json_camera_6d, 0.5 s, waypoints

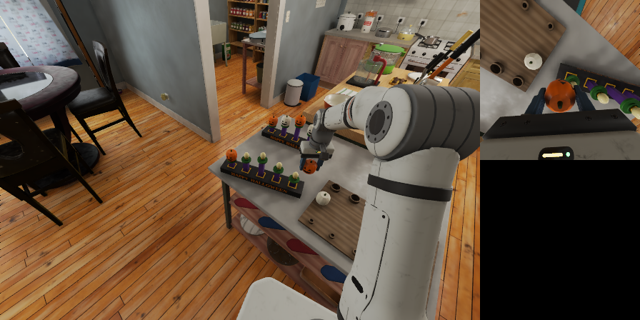R 284 29 766, 1 71 71, -100 -3 4, 54. Base. Camera 745, 0 -71 -71
{"arm": {"position": [0.284, 0.029, 0.766], "rotation": [-0.045, 0.709, -0.704, -0.999, -0.026, 0.038], "gripper": 0.054}, "base": [0.000, 0.000, 0.000]}

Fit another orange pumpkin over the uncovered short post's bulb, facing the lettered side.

{"arm": {"position": [0.251, 0.033, 0.805], "rotation": [0.210, 0.691, -0.692, -0.978, 0.148, -0.148], "gripper": 0.052}, "base": [0.000, 0.000, 0.000]}
